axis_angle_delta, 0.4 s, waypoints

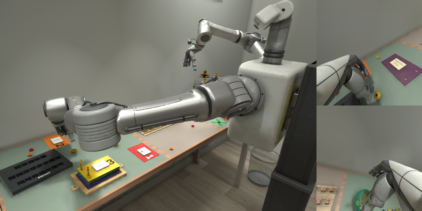R 602 -304 317, 1 0 -100, 87 -49 1, 104, tips 9 -10 133, 25 112 135, 7 113 135, -11 113 131. L 684 461 65, -5 -24 -97, -98 18 1, 15, tips 16 -28 122, 18 -73 123, 7 -47 80, -11 -43 71. Base. Camera -161 834 569, 62 -70 -36, -73 -68 5

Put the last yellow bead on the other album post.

right position: 0.0 -0.1 0.0; rotation: 0.99 0.15 0.02 0.1
left position: 12.6 -9.2 -2.9; rotation: 0.05 -0.05 1.00 9.5; gripper: 1.5; thumb: 0.0 0.0 -0.1; middle: 0.0 -0.1 -0.1; ring: 0.0 0.0 0.0
base: 0.0 0.0 0.0
